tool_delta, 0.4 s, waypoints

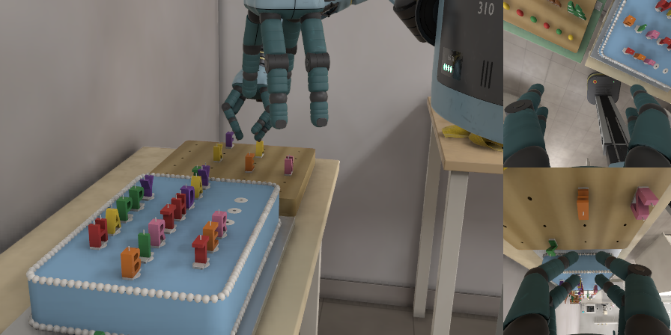R -6 324 1216, -12 80 -58, 98 0 -21, 22, tips 19 -19 131, 19 19 131, -19 19 131, -19 -19 131. L 30 129 610, 0 100 0, -20 0 98, 112, tips 19 66 131, 19 -66 131, -19 -66 131, -19 66 131. Base. Camera 1314, 0 31 95, 100 -1 0

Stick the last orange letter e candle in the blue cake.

R544496503500501500499i500500500m500500500r500500500 L500500500 B500500500
